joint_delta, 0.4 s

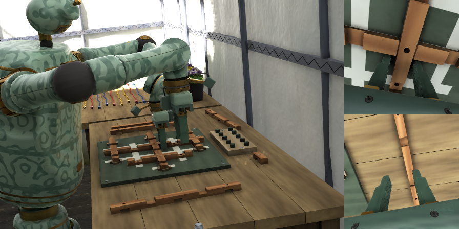R joints 116 48 -97 101 -117 111 -3, 522 -241 155, 0 0 -100, 33 -94 0, 37. L joints 111 46 -117 127 106 -84 121, 404 185 14, 0 1 -100, -26 97 1, 37. Torso joints 235. Base. Camera 667 -1534 515, -12 97 -23, 99 10 -10

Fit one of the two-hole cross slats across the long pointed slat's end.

R500501500501500500500500 L515503503506518493501500 B500500500
